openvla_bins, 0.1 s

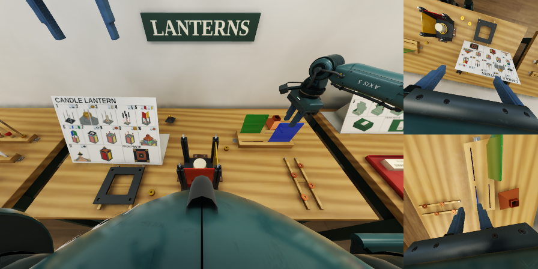R 357 -55 545, -1 67 75, -7 -74 66, 29. L -250 -218 288, 0 66 75, -100 0 0, 110. Base. Head 0 49. Camera 564, 0 -66 -75

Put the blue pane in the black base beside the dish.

136 126 131 128 132 133 67 128 128 128 128 128 128 255 128 128 128 128 128
